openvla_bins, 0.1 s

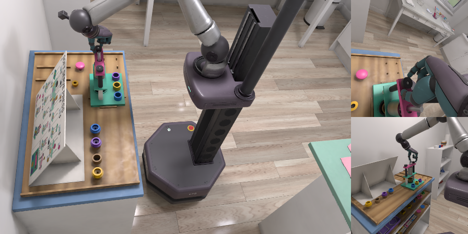R -323 -292 1264, -17 57 80, 42 -69 59, 21, tips 15 22 124, 16 72 126, 6 44 64, -10 42 57, -22 41 52. Base. Camera 1116, 17 -58 -79

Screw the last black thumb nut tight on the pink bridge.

128 128 128 128 128 128 60 128 128 128 128 128 128 128 129 130 128 128 127 129 126 129 128 128 128
